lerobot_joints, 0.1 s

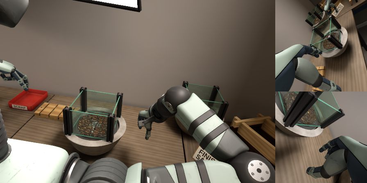R joints 160 80 50 132 70 -12 -63, 394 -281 1019, 1 -1 -100, 87 49 0, 30, tips 13 10 105, 12 69 105, 5 36 62, -8 34 55. L joints 154 65 82 128 66 -42 -55, 328 168 1154, -1 -6 -100, -59 81 -4, 81, tips 13 11 103, 20 -89 104, 5 -90 106, -8 -34 55. Torso joints 685. Base. Camera -181 -263 1490, 88 4 -47, 10 -99 11
{"right_j1.pos": 159.6, "right_j2.pos": 80.0, "right_j3.pos": 50.0, "right_j4.pos": 132.2, "right_j5.pos": 69.6, "right_j6.pos": -12.2, "right_j7.pos": -63.0, "right_grip.pos": 38, "right_thumb_x.pos": 13.0, "right_thumb_y.pos": 9.9, "right_thumb_z.pos": 104.8, "right_index_x.pos": 12.5, "right_index_y.pos": 69.2, "right_index_z.pos": 105.4, "right_middle_x.pos": 5.1, "right_middle_y.pos": 36.5, "right_middle_z.pos": 61.9, "right_ring_x.pos": -8.4, "right_ring_y.pos": 33.9, "right_ring_z.pos": 55.2, "left_j1.pos": 154.5, "left_j2.pos": 65.4, "left_j3.pos": 81.7, "left_j4.pos": 128.3, "left_j5.pos": 66.0, "left_j6.pos": -42.2, "left_j7.pos": -55.2, "left_grip.pos": 100, "left_thumb_x.pos": 12.6, "left_thumb_y.pos": 10.6, "left_thumb_z.pos": 103.1, "left_index_x.pos": 20.1, "left_index_y.pos": -89.1, "left_index_z.pos": 104.3, "left_middle_x.pos": 5.5, "left_middle_y.pos": -89.6, "left_middle_z.pos": 105.6, "left_ring_x.pos": -8.3, "left_ring_y.pos": -33.7, "left_ring_z.pos": 55.4, "t1.pos": 685.4, "forward.pos": 0.0, "left.pos": 0.0, "turn_left.pos": 0.0}

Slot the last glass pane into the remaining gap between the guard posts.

{"right_j1.pos": 159.6, "right_j2.pos": 80.1, "right_j3.pos": 49.9, "right_j4.pos": 132.2, "right_j5.pos": 69.6, "right_j6.pos": -12.1, "right_j7.pos": -63.0, "right_grip.pos": 38, "right_thumb_x.pos": 13.1, "right_thumb_y.pos": 9.6, "right_thumb_z.pos": 104.8, "right_index_x.pos": 12.5, "right_index_y.pos": 69.4, "right_index_z.pos": 105.4, "right_middle_x.pos": 5.2, "right_middle_y.pos": 36.4, "right_middle_z.pos": 61.2, "right_ring_x.pos": -8.4, "right_ring_y.pos": 33.7, "right_ring_z.pos": 54.6, "left_j1.pos": 156.8, "left_j2.pos": 66.8, "left_j3.pos": 80.6, "left_j4.pos": 125.7, "left_j5.pos": 71.5, "left_j6.pos": -46.8, "left_j7.pos": -67.3, "left_grip.pos": 100, "left_thumb_x.pos": 12.6, "left_thumb_y.pos": 10.2, "left_thumb_z.pos": 103.5, "left_index_x.pos": 20.1, "left_index_y.pos": -89.2, "left_index_z.pos": 104.6, "left_middle_x.pos": 5.4, "left_middle_y.pos": -89.0, "left_middle_z.pos": 105.5, "left_ring_x.pos": -8.3, "left_ring_y.pos": -33.8, "left_ring_z.pos": 56.0, "t1.pos": 686.0, "forward.pos": 0.0, "left.pos": 0.0, "turn_left.pos": 0.0}
